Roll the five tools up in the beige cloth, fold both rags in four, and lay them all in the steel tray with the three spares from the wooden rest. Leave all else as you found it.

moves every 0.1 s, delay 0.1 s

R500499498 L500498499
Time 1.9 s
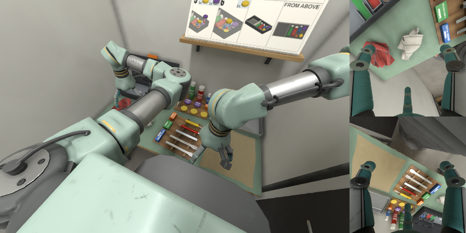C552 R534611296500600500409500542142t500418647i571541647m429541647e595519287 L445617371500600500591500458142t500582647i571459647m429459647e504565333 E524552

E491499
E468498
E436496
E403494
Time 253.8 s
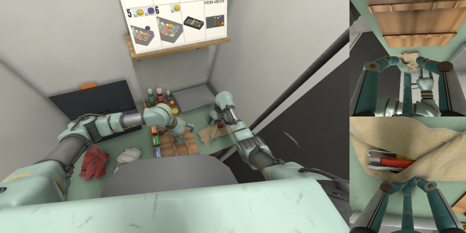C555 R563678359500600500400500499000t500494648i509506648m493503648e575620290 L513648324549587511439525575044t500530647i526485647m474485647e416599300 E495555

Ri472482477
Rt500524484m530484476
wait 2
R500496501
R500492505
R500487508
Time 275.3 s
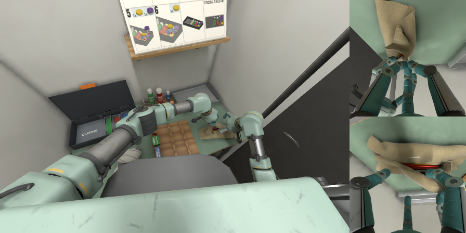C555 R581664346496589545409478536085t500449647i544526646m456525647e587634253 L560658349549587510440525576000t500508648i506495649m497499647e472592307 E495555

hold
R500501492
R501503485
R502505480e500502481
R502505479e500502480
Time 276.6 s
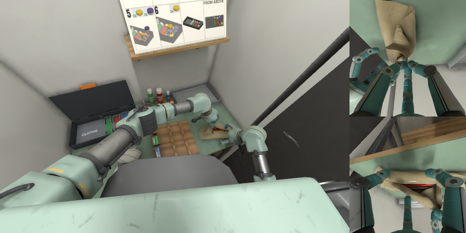C555 R582673331496589545409478536085t500449647i544526646m456525647e587635236 L560658349549587510440525576000t500508648i506495649m497499647e472592308 E495555

R498506506
R498502509
R498499510
R498499510
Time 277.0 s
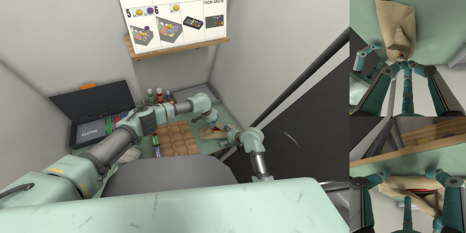C555 R582676333496589545409478536085t500449647i544526646m456525647e586636238 L560658349549587510440525576000t500508648i506495649m497499647e472592308 E495555

R498498511
R498497510
R499494508
R499491505
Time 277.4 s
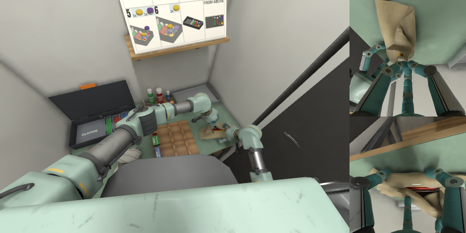C555 R582676336496589545409478536085t500449647i544526646m456525647e585636240 L560658349549587510440525576000t500508648i506495649m497499647e472592308 E495555

R499489504
R498488503
R498489504
R498489506
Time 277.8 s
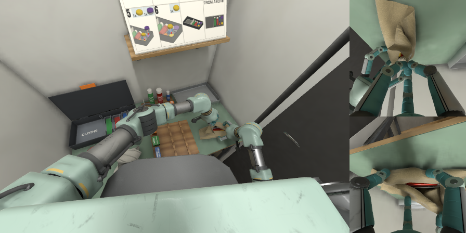C555 R582673338496589545409478536085t500449647i544526646m456525647e586636243 L560658349549587510440525576000t500508648i506495649m497499647e472592307 E495555

R498491507
R499492508
R498495509
R498496511e496500514
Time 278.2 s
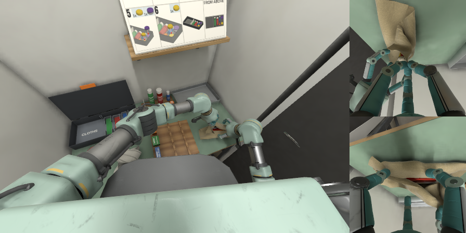C555 R581671341496589545409478536085t500449647i544526646m456525647e586635246 L560658349549587510440525576000t500508648i506495649m497499647e472592308 E495555

R498497511e495500515
R498496511
R498492509
R498488506
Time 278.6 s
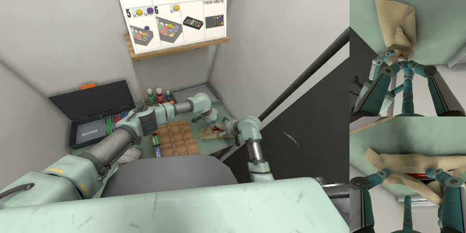C555 R581670345496589545409478536085t500449647i544526646m456525647e585635250 L560658349549587510440525576000t500508648i506495649m497499647e472592307 E495555

R499482501
R500479497
R500484496
hold
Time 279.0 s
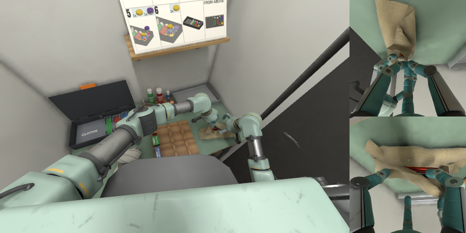C555 R581666346496589545409478536085t500449647i544526646m456525647e586635252 L560658349549587510440525576000t500508648i506495649m497499647e472592307 E495555

hold
R499497499
hold
hold
R498499498t500508500i493495500m507496500 L497499503502499500500
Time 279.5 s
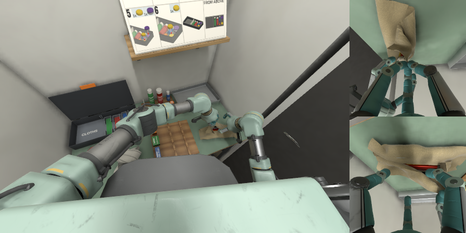C555 R581664346496589545409478536085t500449647i544526646m456525647e586635252 L560658349549587510440525576000t500508648i506495649m497499647e472592307 E495555

R498499497t500512500i489494500m510494500 L495501507504498499500
R497500496t500512500i490494500m510494500 L493502510506497499500
R497500496t500512500i490494500m511494500 L492503511507496499500
R496500497t500513500i490494500m511494500 L493503512507496499500
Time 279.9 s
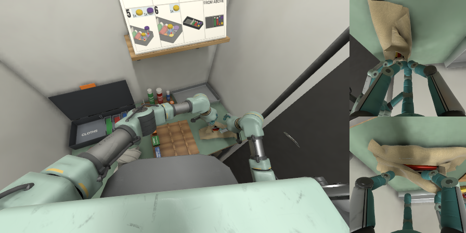C555 R580664345496589545409478536061t500462647i534519646m466520647e586635252 L559659352549585516438522575000t500508648i506495649m497499647e470593308 E495555

R496499497t500513500i490494500m511494500 L493504512507496499500
R496500497t500513500i490494500m511494500 L493504512507496499500
R495501497t500506500i490494500m510494500 L493503512507496499500
R494502498t500505500i496498500m505497500 L493503512507496499500
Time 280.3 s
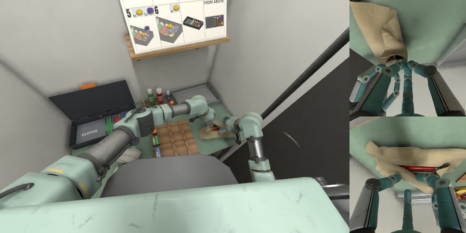C555 R579665344496589545409478536032t500477647i522513647m478513647e586635251 L557661357549583525434517574000t500508648i506495649m497499647e469594307 E495555

R493502498i496498500m504497500 L493503512507496499500
R492502498t500504499i497499499m503498499 L492503513507496499500
R492503498t500508497i491495496m509494496 L492503513507497500500
R492502498t500501500i498499500m501500500 L493503512507497499500
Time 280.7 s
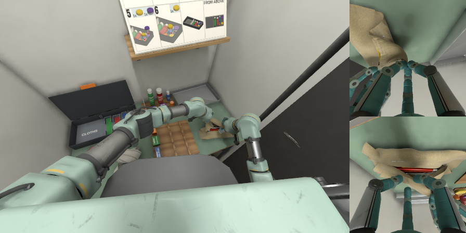C555 R578666344496589545409478536024t500480647i518511646m482510647e585635251 L555662361549581532432512572000t500508648i506495649m497499647e468595307 E495555

R493503498t500498501 L493503511507497499500
R493502498 L495502507
R493503498i502501501e492503500 L496500503503498500500
R493502498
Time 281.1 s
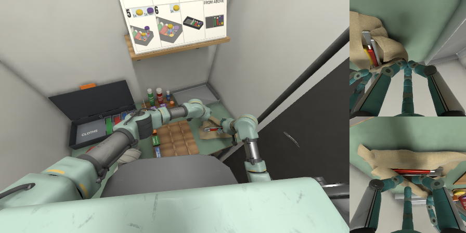C555 R575667344496589545409478536022t500480647i516510646m483510647e583636250 L554663365548578539430508571000t500508648i506495649m497499647e467597306 E495555

R493503498 L499498499
R493502498
R493503498
R495501498
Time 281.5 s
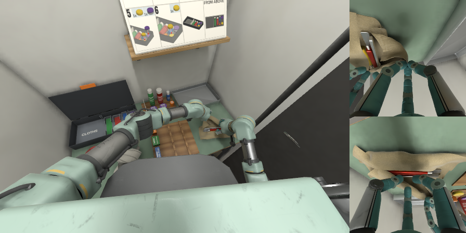C555 R573669343496589545409478536023t500480647i517510646m483510647e581637250 L554663365548578540429507570000t500508648i506495649m497499647e468597306 E495555

hold
hold
hold
R499502499
R499505499
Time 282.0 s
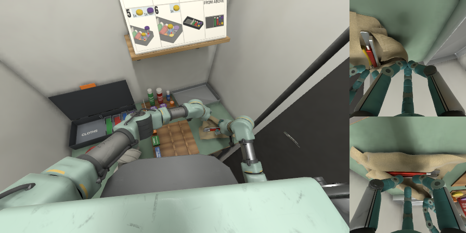C555 R573669343496589545409478536023t500480647i517510646m483510647e580637249 L554663365548578540429507570000t500508648i506495649m497499647e468597306 E495555

R499507499
R499507498
R499506499
R499504499
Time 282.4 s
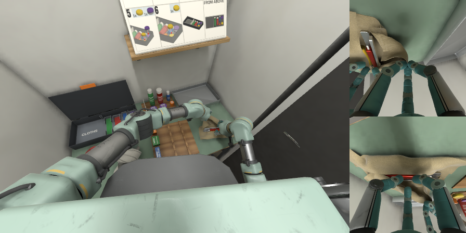C555 R573672343496589545409478536023t500480647i517510646m483510647e580637248 L554663365548578540429507570000t500508648i506495649m497499647e468597306 E495555

R499503499
R499502499
hold
hold
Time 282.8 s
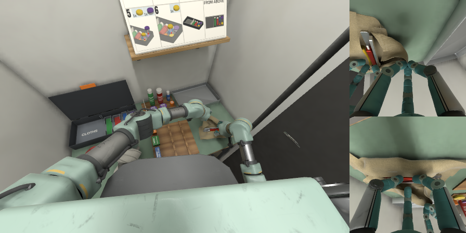C555 R572674343496589545409478536023t500480647i517510646m483510647e580637248 L554663365548578540429507570000t500508648i506495649m497499647e468597306 E495555

hold
R499499499
R499500499
R499501499
hold
R499500500
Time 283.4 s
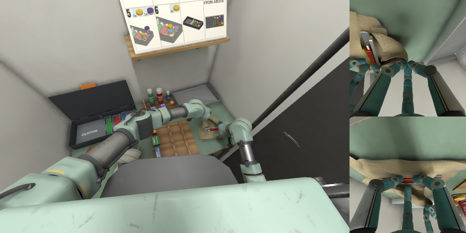C555 R572674343496589545409478536023t500480647i517510646m483510647e580637248 L554663365548578540429507570000t500508648i506495649m497499647e468597306 E495555

R499499502
R499499504
R499499505t500499500
R499499505
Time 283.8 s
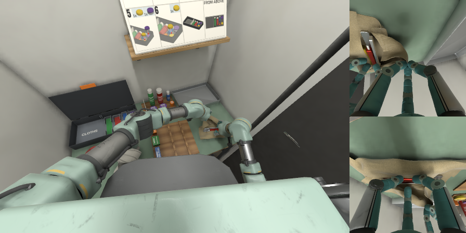C555 R569673343495589545409478535023t500481647i517510646m483510647e577636248 L550662364548578540429507570000t500508648i506495649m497499647e465595304 E495555

R499498505
R499498505
R499497505
R499497505
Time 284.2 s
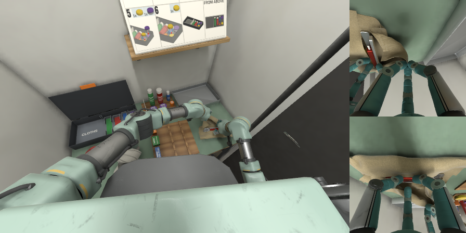C555 R572674346496589545409478536023t500480646i517510646m483510647e580637251 L554663365548578540429507570000t500508648i506495649m497499647e468597306 E495555

R498498505
R498499505
R498499505
R498499505
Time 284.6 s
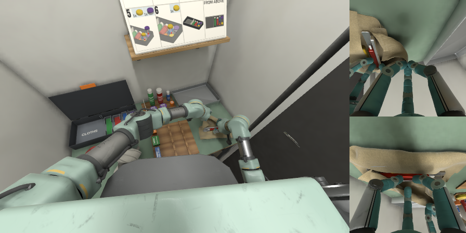C555 R572674348496589545409478536023t500480646i517510646m483510647e579637253 L554663365548578540429507570000t500508648i506495649m497499647e468597306 E495555

R499498505
R499496504
R499494502
R499490500
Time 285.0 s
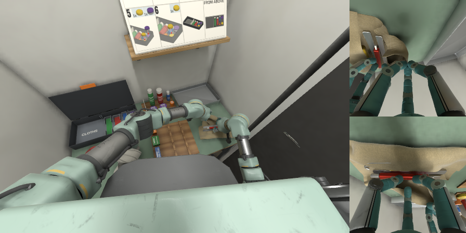C555 R572674350496589545409478536024t500480647i517510646m483510647e579637254 L554663365548578540429507570000t500508648i506495649m497499647e468597306 E495555

R499486498
R500482496e498500503
R500480495
R500484495
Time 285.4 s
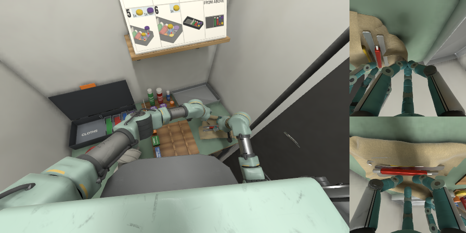C555 R572669349496589545409478536024t500480647i517510646m483510647e579637255 L554663365548578540429507570000t500508648i506495649m497499647e468597306 E495555

hold
hold
hold
hold
R507499497494500498500t500496500i504502500m496502500
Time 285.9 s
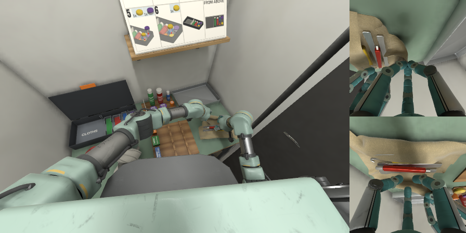C555 R572667348496589545409478536024t500480647i517510646m483510647e579637255 L554663365548578540429507570000t500508648i506495649m497499647e468597306 E495555

R515499495487500496500t500493500i506503500m494503500
R521499493482500494500m494503500
R523500493480501493500
R524500493480501493500
